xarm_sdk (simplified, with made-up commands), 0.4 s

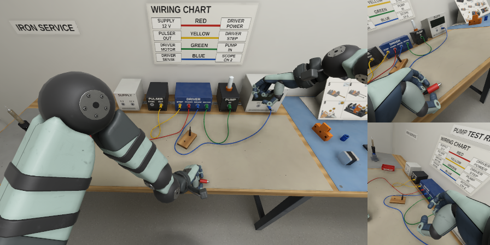R 540 -242 255, -18 40 -90, 91 42 0, 11, tips 14 22 90, 14 57 92, 6 36 62, -9 33 55. L 391 -69 2, -6 -50 -87, -99 14 -1, 12, tips 14 -22 91, 14 -57 92, 5 -36 63, -8 -34 56. Base. Head 0 45. Camera 136 -3 568, 70 0 -71, 0 -100 0
right.set_servo_cartesian([539.8, -241.5, 255.0, 179.9, -26.2, 115.1])
right.set_gripper_position(120)
right.move_thumb(14.3, 22.5, 90.2)
right.move_index(14.3, 56.6, 92.0)
right.move_middle(5.6, 36.4, 62.3)
right.move_ring(-8.8, 33.5, 55.5)
left.set_servo_cartesian([390.9, -68.8, 2.3, -179.2, -29.9, -98.7])
left.set_gripper_position(122)
left.move_thumb(14.4, -22.5, 90.8)
left.move_index(14.4, -56.9, 91.5)
left.move_middle(5.5, -36.4, 62.5)
left.move_ring(-8.3, -34.0, 55.9)
base.move(0.0, 0.0, 0.0)
head.move(0.0, 45.1)

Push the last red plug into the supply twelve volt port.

right.set_servo_cartesian([539.3, -240.8, 255.9, 179.8, -26.1, 115.1])
right.set_gripper_position(123)
right.move_thumb(14.3, 22.4, 91.0)
right.move_middle(5.5, 37.3, 61.6)
right.move_ring(-8.8, 33.5, 55.6)
left.set_servo_cartesian([390.8, -69.2, -4.0, -179.2, -30.0, -98.6])
left.set_gripper_position(128)
left.move_thumb(14.5, -22.4, 90.8)
left.move_index(13.9, -57.2, 91.5)
left.move_middle(5.5, -36.2, 62.4)
left.move_ring(-8.3, -34.2, 56.1)
base.move(0.1, 0.1, 0.0)
